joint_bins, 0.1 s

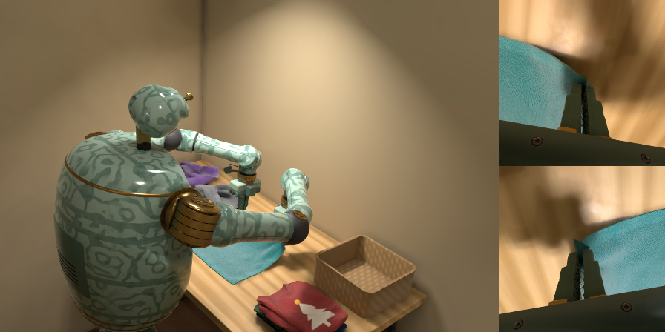R joints 77 11 -74 64 109 -116 -3, 553 -74 82, -9 1 -100, -100 -1 9, 6. L joints 88 24 -94 70 119 -100 -13, 556 158 81, -9 1 -100, 100 -1 -9, 4. Torso joints 318. Base. Camera -548 -1109 1041, 60 68 -42, 76 -64 6

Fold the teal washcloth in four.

128 130 128 133 129 127 131 16 129 131 128 133 127 129 130 0 128 128 128 128
